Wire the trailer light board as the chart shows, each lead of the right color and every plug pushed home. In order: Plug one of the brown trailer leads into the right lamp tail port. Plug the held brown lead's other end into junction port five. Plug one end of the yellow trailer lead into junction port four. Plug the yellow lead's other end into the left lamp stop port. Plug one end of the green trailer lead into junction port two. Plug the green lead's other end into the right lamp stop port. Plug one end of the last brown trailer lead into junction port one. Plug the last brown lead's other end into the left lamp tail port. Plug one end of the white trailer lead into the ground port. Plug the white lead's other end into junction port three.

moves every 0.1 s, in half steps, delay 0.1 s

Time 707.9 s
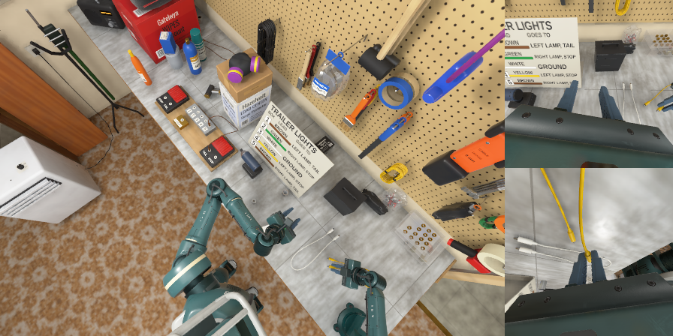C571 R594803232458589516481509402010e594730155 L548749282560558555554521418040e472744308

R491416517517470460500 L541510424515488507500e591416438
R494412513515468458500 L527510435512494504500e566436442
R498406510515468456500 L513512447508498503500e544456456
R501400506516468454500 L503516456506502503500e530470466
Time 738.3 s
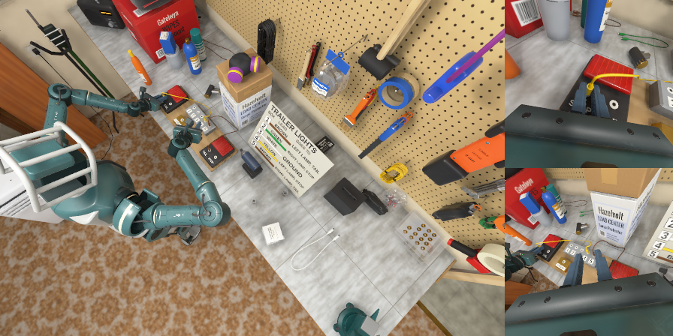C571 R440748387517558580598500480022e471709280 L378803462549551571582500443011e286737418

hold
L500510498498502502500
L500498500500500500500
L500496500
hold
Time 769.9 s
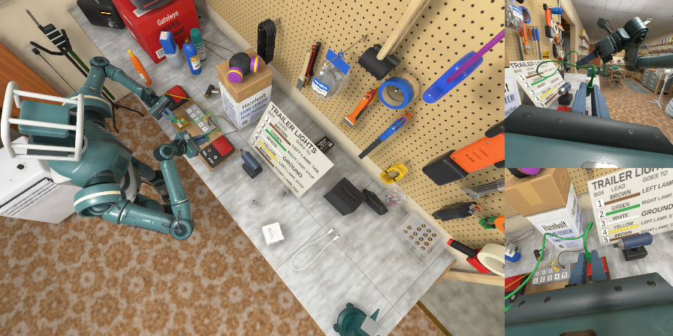C571 R451751371564554555565501424010e433749273 L412757398573488433434516426011e309757474

R493516493 L510568560504466525500e457506489
R497514495 L516556553504464527500e458548473
R499514496 L516548549504466527500e450598445
R498512498 L512546549504468527500e452628419
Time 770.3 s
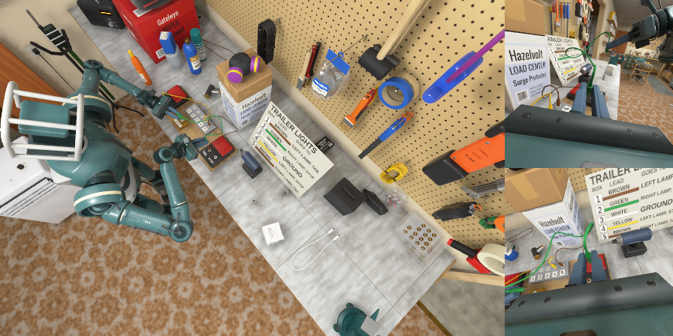C571 R450755369565554554564501423010e432751271 L413771410587505452451506413011e299759471

R496510497 L513548555505464529500e472628408
R498512498 L515548555505462531500e498612415
R500514498 L517542547502464527500e517584432
R500512498 L514536537502470523500
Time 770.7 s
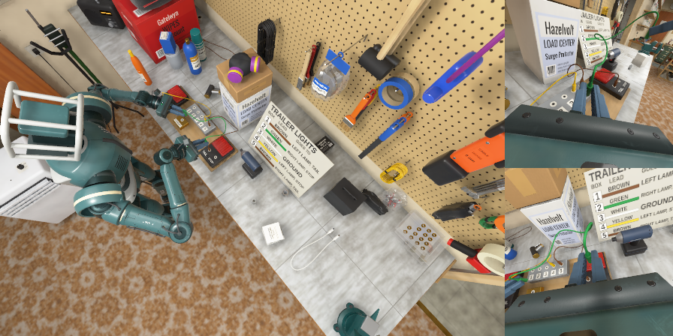C571 R450757369565554554564501423010e431752270 L416782422594526477475501403011e293784453

R498510498 L512530524503478517500
R498510498500502498500 L512526512502486512500
L509516506
L504506503500498502500
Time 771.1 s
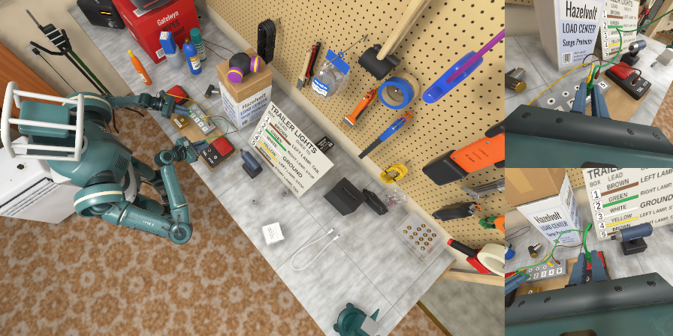C571 R450760368565553554563500423010e431754269 L419788427592537491490500401011e298794445

hold
hold
R500502500
hold
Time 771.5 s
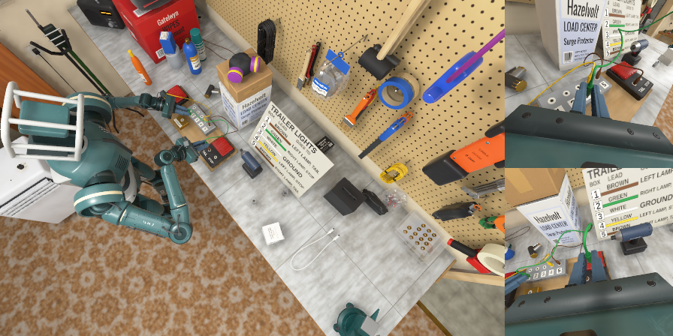C571 R449760368565553554563500423010e431754269 L419789427592538491490500400011e299795445

R500500500
hold
hold
hold
L507506509
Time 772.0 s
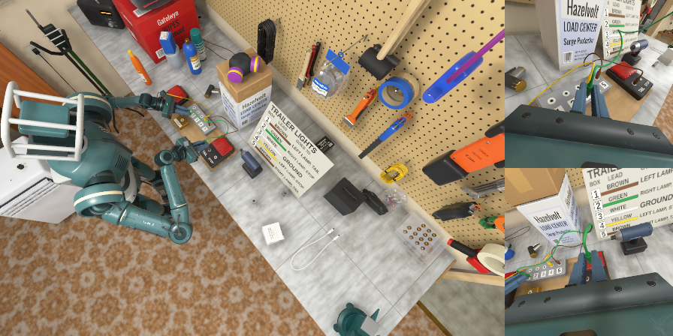C571 R449760368565553554563500423010e431754269 L419789427592538491490500400011e299795445

L513514520
L519524532498500500500
L524528538
L524524536
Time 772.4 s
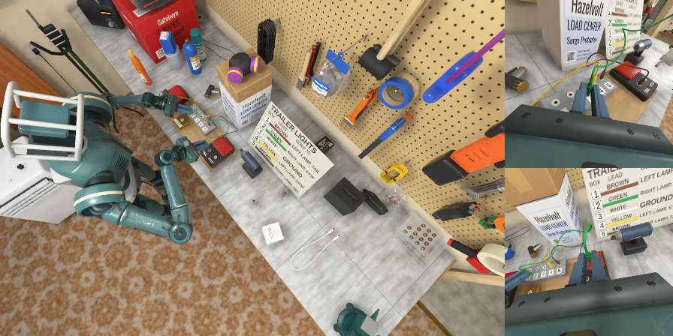C571 R450760368565553554563500423010e431754269 L421792431592538491490499400011e300794446

L519518530502500500500
L511516520
L506514511
hold
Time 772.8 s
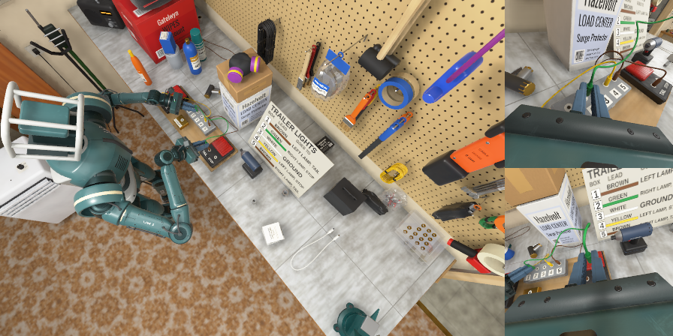C571 R450760368565553554563500423010e431754269 L425796437592537491490500401011e302792449

L500502500
hold
hold
hold
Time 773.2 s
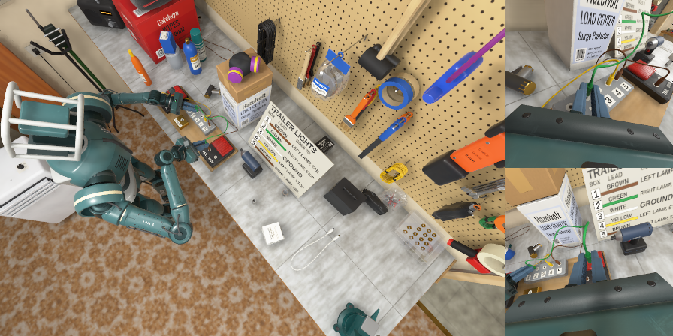C571 R450760368565553554563500423010e431754269 L426797438592537491490500401011e302792449

L500502500
L500506500
L500508500
L500510502
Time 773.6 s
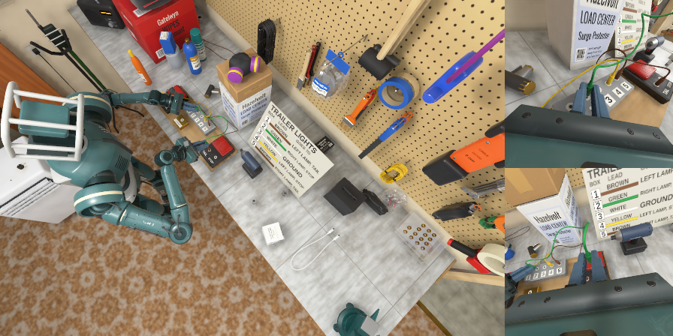C571 R450760368565553554563500423010e431754269 L426798438592538491490500401011e302792449

L500512502
L500514502
L500516502
L500520502
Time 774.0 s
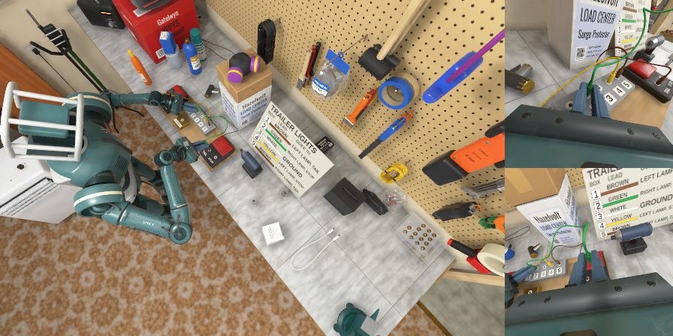C571 R449760368566553554563500423010e431754269 L426799438593536490490500401011e301792449

L500522502
L502526502
L502526502
L500526502
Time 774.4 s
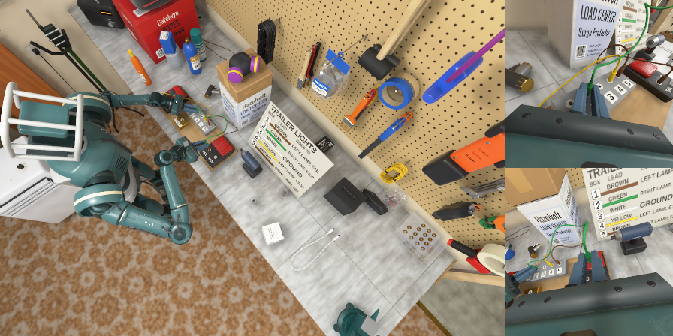C571 R449760368566553554563500423010e431754269 L426800438593535490490500401011e301793448

hold
L502502502500500500500
L502502502499500504500
hold
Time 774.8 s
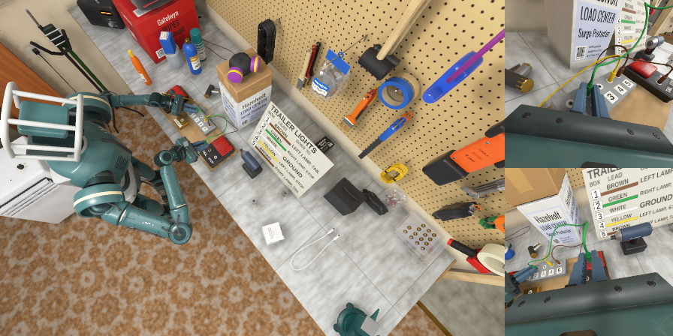C571 R449760368566553554563500423010e431754269 L426800438594534490490500401011e300793448

hold
hold
hold
L502500502501498504500
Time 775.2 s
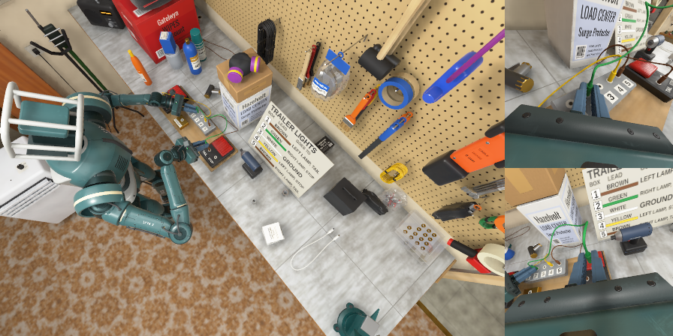C571 R449760368566553554563500423010e431754269 L426800438593536490490500401011e301793448

hold
L500498502
hold
hold
L500498502500500500514
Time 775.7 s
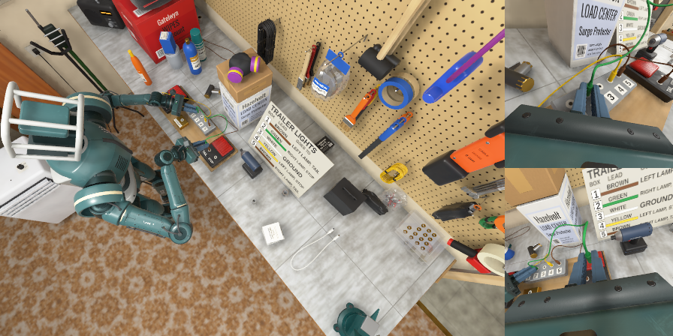C571 R450760368565553554563500423010e431754269 L426800438592537491490500400011e301793448

L500498502500500500511
hold
hold
R498506498500498502500 L490490500502500500500
